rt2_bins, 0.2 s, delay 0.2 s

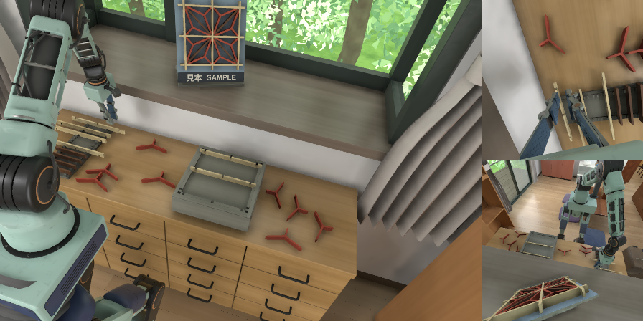R 606 206 127, 18 -1 -98, -98 0 -18, 18. Base. Camera -269 -451 934, 71 11 -69, 26 -96 12

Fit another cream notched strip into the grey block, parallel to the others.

0 136 157 116 128 127 128 222 128 128 128
